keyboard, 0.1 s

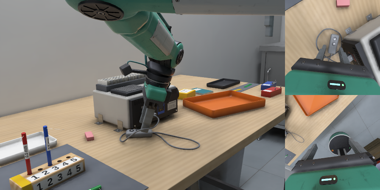R 401 28 771, 0 100 0, 98 0 20, 110. L -5 263 723, -29 95 9, -5 -11 99, 44. Camera 1103, -1 24 97, 100 4 0

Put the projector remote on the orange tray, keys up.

L> f7 w1
